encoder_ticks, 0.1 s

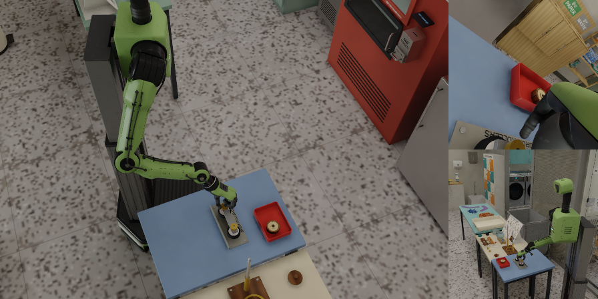R joints -25 29 98 -39 19, 337 -373 78, -2 -27 -96, 100 -6 0, 20, tips 11 21 124, 15 69 125, 6 43 74, -10 40 66. Torso joints 903. Base. Camera 303 -1341 1882, 1 57 -82, 100 -2 0
1765,2376,3160,1607,2259,20,11,21,124,15,69,125,6,43,74,-10,40,66,903,0,0,2048

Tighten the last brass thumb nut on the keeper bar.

1743,2378,3168,1643,2189,18,17,24,124,15,70,125,6,44,75,-10,40,65,903,0,0,2048
